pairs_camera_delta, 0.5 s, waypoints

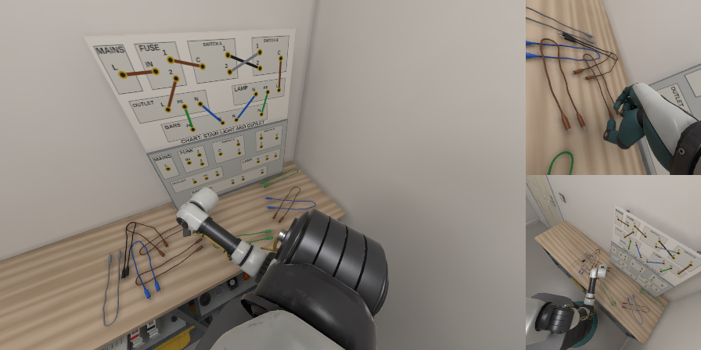R -290 204 732, 2 65 76, -97 -17 18, 11, tips 17 28 106, 18 66 108, 6 44 75, -10 40 66, -21 39 60. Base. Head -60 43. Camera 750, 0 -73 -68

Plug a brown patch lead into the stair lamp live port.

position x=-2 y=+1 z=-1 rotation rx=+0.0 ry=+0.0 rz=-0.1 grip=-1 thumb thumb_x=+0 thumb_y=+0 thumb_z=+0 index index_x=+0 index_y=-1 index_z=+0 middle middle_x=+0 middle_y=+0 middle_z=+0 ring ring_x=+0 ring_y=+0 ring_z=+0 little little_x=+0 little_y=+0 little_z=+0 | base forward=-17 left=-33 turn_left=-1.8
